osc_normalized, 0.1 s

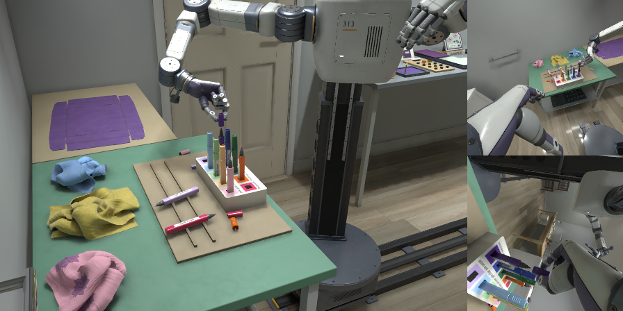R 329 -428 992, 76 42 -50, -48 88 0, 4, tips 16 33 125, 16 59 126, 7 44 68, -10 41 61, -21 40 55. L 401 79 1254, -31 -16 -94, -60 80 6, 96, tips 15 12 123, 21 -106 124, 4 -106 125, -13 -107 122, -28 -104 102. Base. Camera 1503 -284 1456, -89 -8 -45, -9 100 0

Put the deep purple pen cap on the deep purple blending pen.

[-0.001, 0.002, -0.007, 0.014, 0.002, 0.042, 1.00, 0.000, 0.000, 0.000, 0.000, 0.000, 0.000, 0.000, 0.000, 0.000, 0.000, 0.000, 0.000, 0.000, 0.000, 0.000, 0.000, 0.000, 0.000, 0.000, 0.000, 0.000, -1.00, 0.000, 0.000, 0.000, 0.000, 0.000, 0.000, 0.000, 0.000, 0.000, 0.000, 0.000, 0.000, 0.000, 0.000, 0.000, 0.000, 0.000, 0.000]
